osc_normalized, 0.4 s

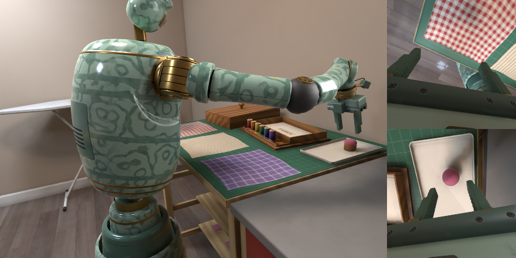R 660 -428 870, 24 -4 -97, -13 -99 1, 56. L 397 375 948, 0 0 -100, 0 -100 0, 110. Base. Camera -301 -858 1164, 55 79 -26, 80 -59 -8

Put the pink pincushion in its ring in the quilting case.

[0.012, -0.008, -0.097, -0.011, 0.002, 0.002, -0.07, 0.000, 0.000, 0.000, 0.000, 0.000, 0.000, -1.00, 0.000, 0.000, 0.000]
